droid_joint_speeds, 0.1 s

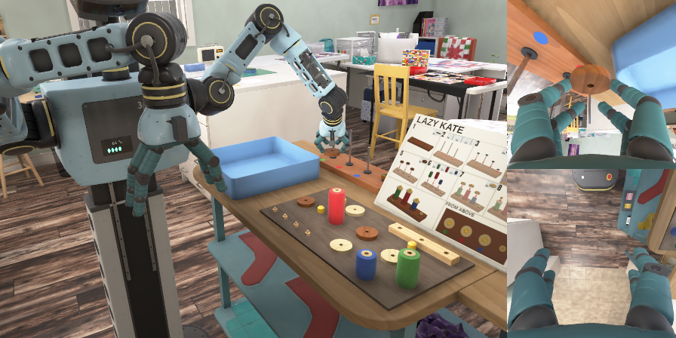R joints 120 13 -101 68 119 -97 -36, 508 -43 1154, 0 0 -100, 0 100 0, 112, tips 19 -66 131, 19 66 131, -19 66 131, -19 -66 131. L joints 21 136 -83 109 89 -48 35, 47 691 944, -40 37 -84, -68 -73 0, 48, tips 18 31 131, 19 -33 131, -19 -17 129, -19 18 129. Torso joints 703. Base. Camera 1049 -229 1408, -80 48 -37, 53 85 -5

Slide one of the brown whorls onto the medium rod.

[0.00, 0.00, 0.00, -0.01, 0.00, 0.00, 0.00, 0.00, 0.000, 0.000, 0.000, 0.000, 0.000, 0.000, 0.000, 0.000, 0.000, 0.000, 0.000, 0.000, 0.29, 0.07, -0.33, -0.61, 0.41, 0.04, -0.94, 0.71, 0.000, -0.011, -0.001, 0.000, 0.011, 0.000, 0.000, 0.000, 0.000, 0.000, 0.000, 0.000, 0.000, 0.000, 0.000, 0.00]
